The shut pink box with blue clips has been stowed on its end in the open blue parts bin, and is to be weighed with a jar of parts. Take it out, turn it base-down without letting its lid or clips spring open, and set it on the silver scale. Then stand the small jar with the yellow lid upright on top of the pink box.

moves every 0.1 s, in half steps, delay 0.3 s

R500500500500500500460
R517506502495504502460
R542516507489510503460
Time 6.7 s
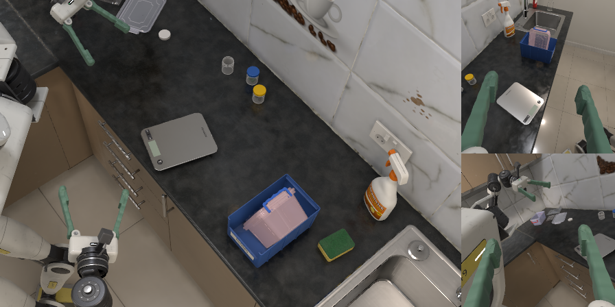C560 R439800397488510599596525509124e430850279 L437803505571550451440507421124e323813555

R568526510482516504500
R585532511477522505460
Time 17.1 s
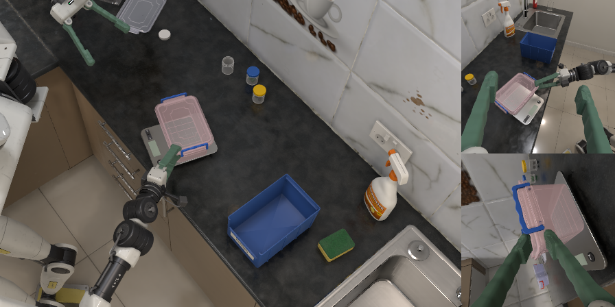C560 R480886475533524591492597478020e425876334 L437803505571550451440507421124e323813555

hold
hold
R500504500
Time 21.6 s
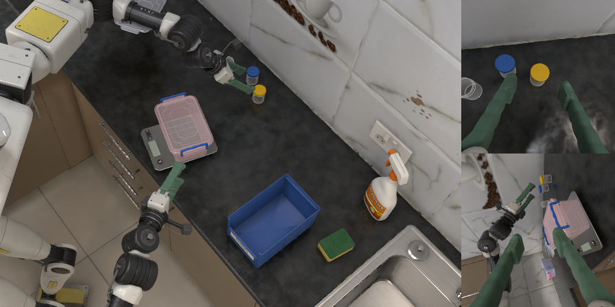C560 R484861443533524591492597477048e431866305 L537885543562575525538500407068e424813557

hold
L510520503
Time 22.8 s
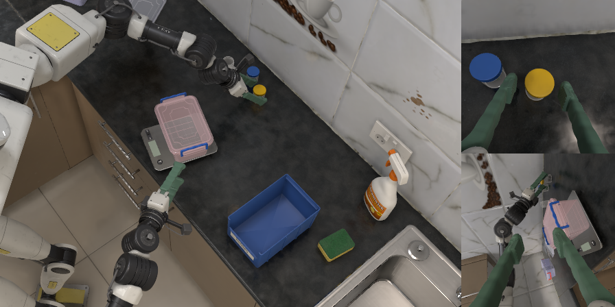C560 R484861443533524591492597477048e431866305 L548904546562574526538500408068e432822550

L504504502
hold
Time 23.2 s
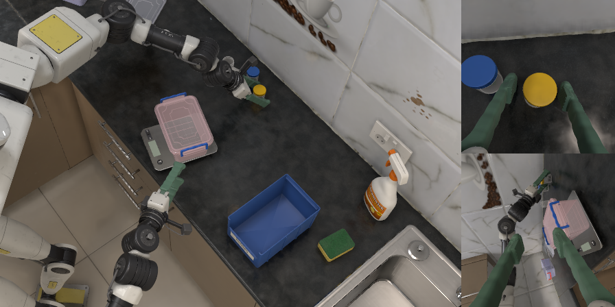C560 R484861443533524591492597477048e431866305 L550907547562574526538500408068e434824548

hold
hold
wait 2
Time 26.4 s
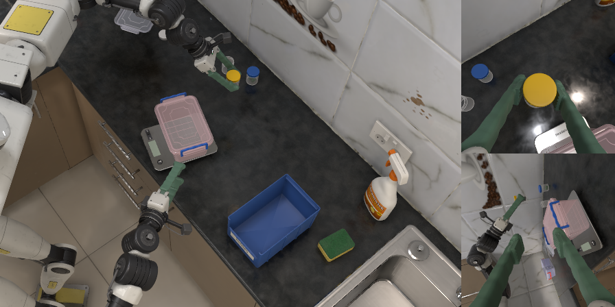C560 R484861444533524591492597477048e431866305 L520866524564576489482501402040e405806566

L413500434497528501500
L414500432497528501500
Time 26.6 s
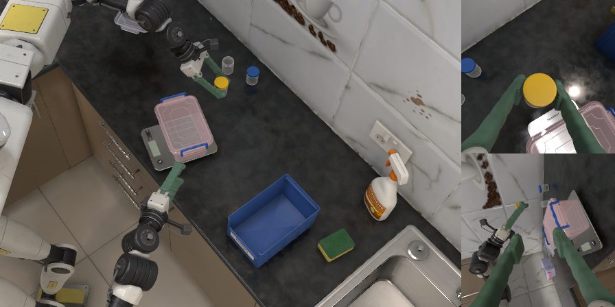C560 R484861443533524591492597477048e431866305 L511866517563575482472501404040e398805568

L422508439498526499500
L432524449498522499500
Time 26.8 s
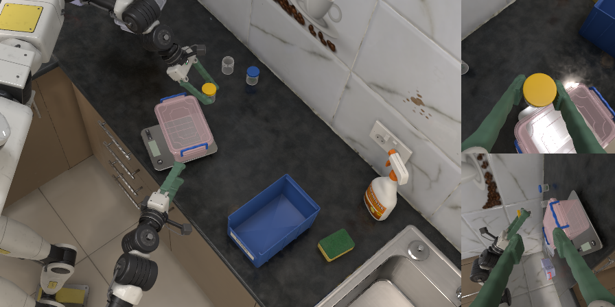C560 R484861443533524591492597477048e431866305 L502865510561575476462501407040e392803569

L455538466497516501500
L481548485
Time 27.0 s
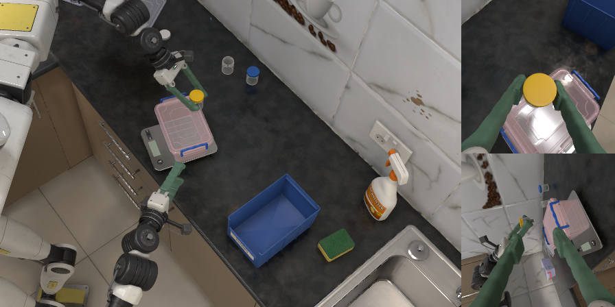C560 R484861443533524591492597477048e431866305 L493866503559575470454501411040e387802570

L497548496
L500536500
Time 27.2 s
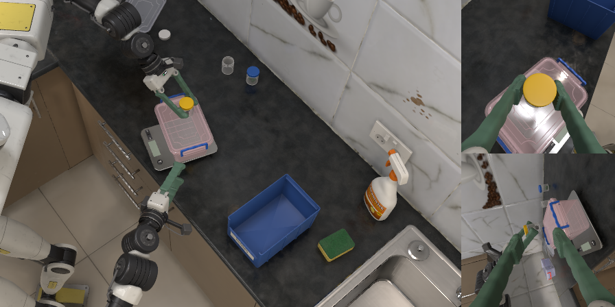C560 R484861443533524591492597477048e431866305 L487870499557574466448501414040e384801570

L500520500
L500508500
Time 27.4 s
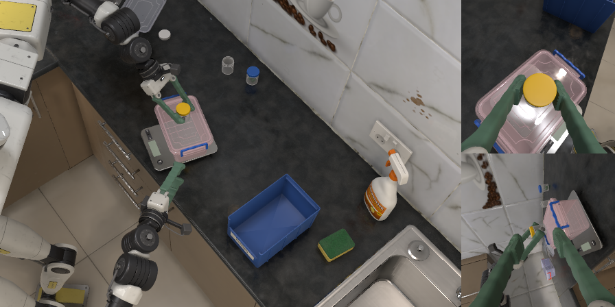C560 R484861444533524591492597477048e431866305 L487875499557574465448500415040e384802570

hold
hold
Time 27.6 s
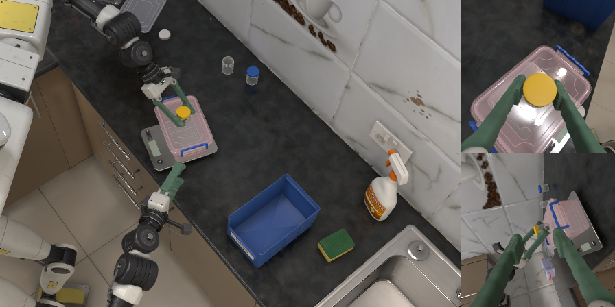C560 R484861444533524591492597477048e431866305 L487877499557574465448500415040e384802570

L498504499500500500529
hold
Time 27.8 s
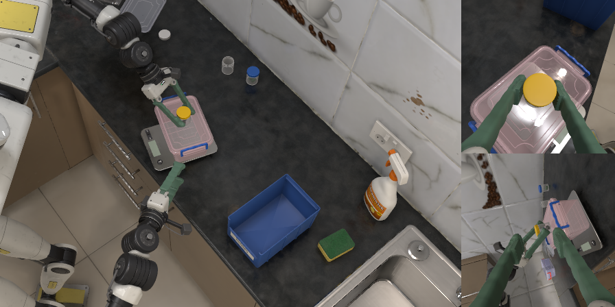C560 R484861443533524591492597477048e431866305 L487877499557574465448500415040e385802570

hold
L500502500
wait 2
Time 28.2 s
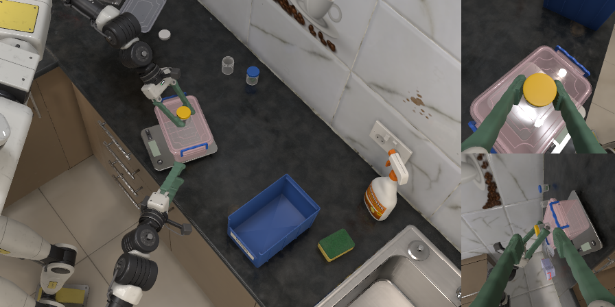C560 R484861443533524591492597477048e431866305 L487878499557574465448500415045e384802570

L497498501
L489482508e480500503
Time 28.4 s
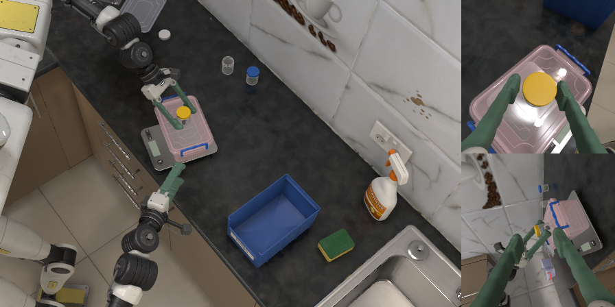C560 R484861443533524591492597477048e431866305 L487878499557574465448500415069e384802570

L476464514e461496504
L466450520
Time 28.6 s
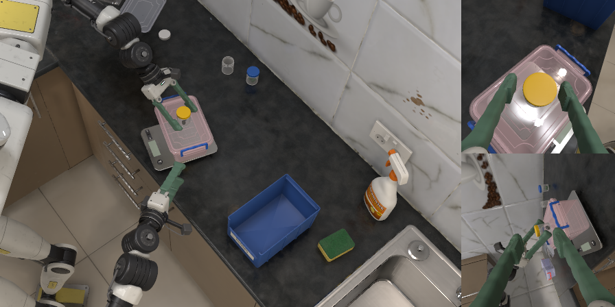C560 R484861443533524591492597477048e431866305 L487878499557574465448500415069e384802570

L462442523
L459436525
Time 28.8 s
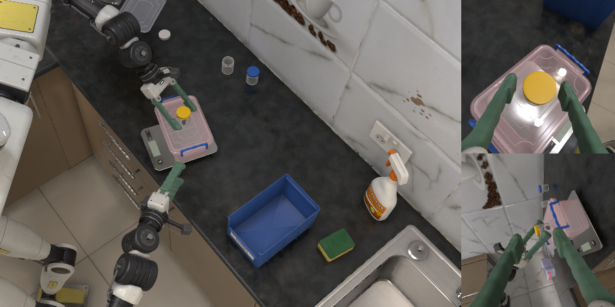C560 R484861444533524591492597477048e432866305 L485875500557574465448500415069e380802570

L459428525
L459426525e444496494
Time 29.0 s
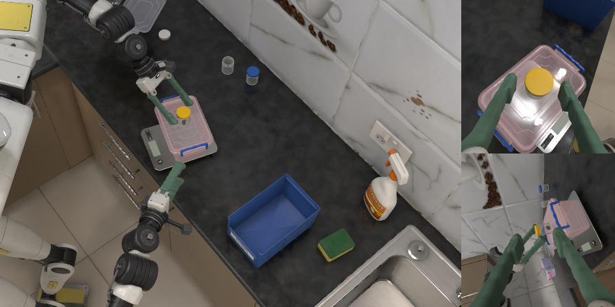C560 R484861443533524591492597477048e431866305 L481869502557574465448500415069e374800570

L460426526
L467438523
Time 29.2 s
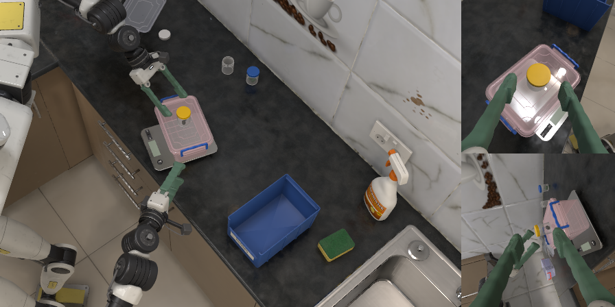C560 R484861443533524591492597477048e431866305 L477862505557574465448500415069e367798570

L476454514
L489476508
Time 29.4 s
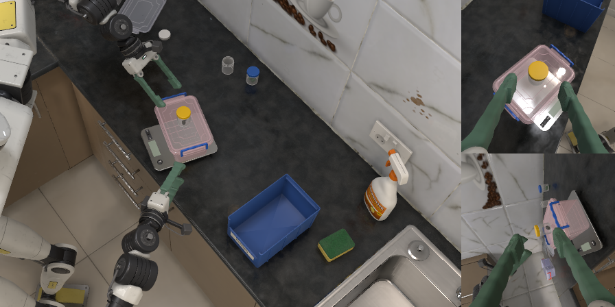C560 R484861443533524591492597477048e431866305 L472854508557574465448500415069e360798569

L496492503
hold
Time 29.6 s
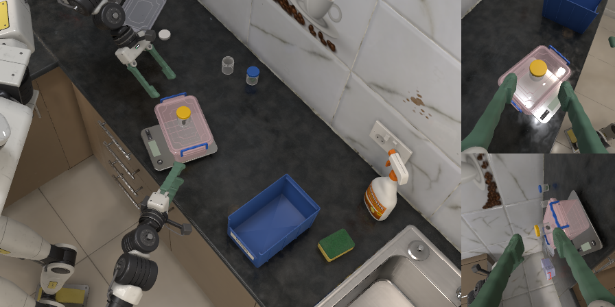C560 R484861443533524591492597477048e431866305 L468847510557574465448500415069e357797568

hold
hold
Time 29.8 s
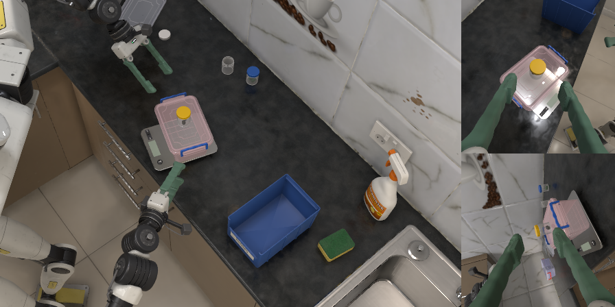C560 R484861443533524591492597477048e431866305 L467845511557574465448500415069e356797568

hold
hold
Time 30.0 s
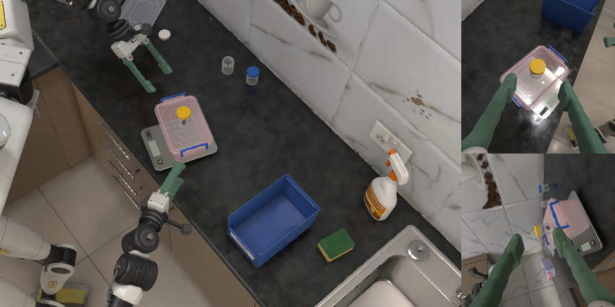C560 R484861444533524591492597477048e431866305 L467845511557574465448500415069e356797568

hold
hold
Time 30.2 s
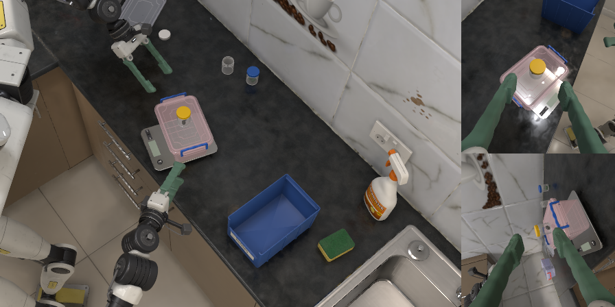C560 R484861444533524591492597477048e431866305 L467845510557574465448500415069e357797568

hold
hold
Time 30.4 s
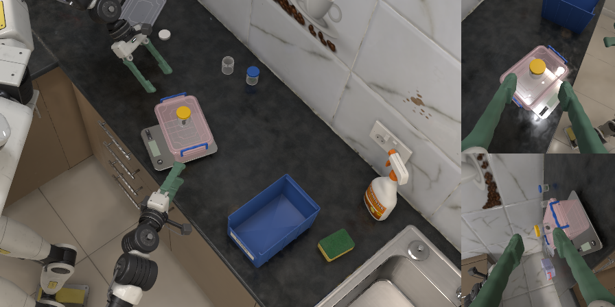C560 R484861444533524591492597477048e431866305 L467845510557574465448500415069e357797568

hold
hold
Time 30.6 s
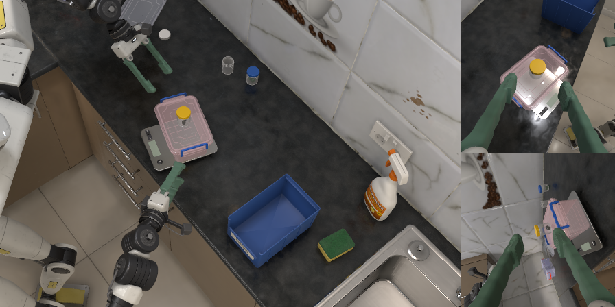C560 R484861444533524591492597477048e431866305 L467845510557574465448500415069e357797568

done
